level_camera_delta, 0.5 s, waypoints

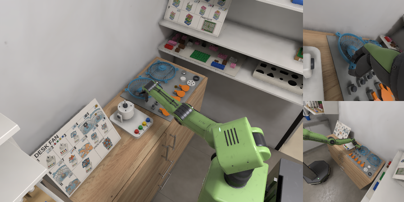R -26 1184 1089, 1 100 0, -18 0 98, 21, tips 15 28 124, 24 63 125, 6 65 125, -10 40 61. Base. Camera 2041, 1 74 67, 100 -1 0

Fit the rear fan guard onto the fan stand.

R497471500500502500485t503523492i498489497m499487495r500501496 B500500500
